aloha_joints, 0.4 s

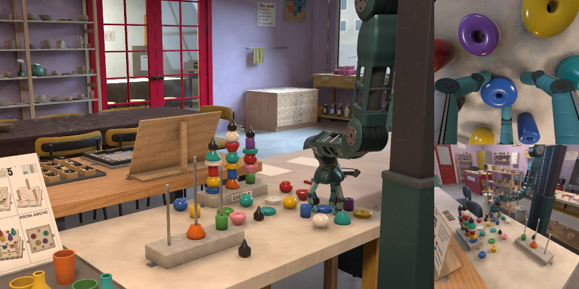R joints 13 1 81 -32 -55 -124, 407 -123 16, 0 0 -100, -56 83 0, 57, tips 0 -36 153, 28 16 152, -37 21 153. Torso joints 803. Base. Camera -886 930 549, 88 -44 -19, -45 -89 -1
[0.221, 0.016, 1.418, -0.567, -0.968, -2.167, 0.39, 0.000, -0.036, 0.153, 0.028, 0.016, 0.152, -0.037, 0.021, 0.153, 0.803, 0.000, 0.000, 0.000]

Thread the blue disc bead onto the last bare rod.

[0.162, -0.030, 1.634, -0.509, -1.108, -2.281, 0.22, 0.000, -0.017, 0.147, 0.010, 0.005, 0.144, -0.008, 0.006, 0.143, 0.803, 0.000, 0.000, 0.000]
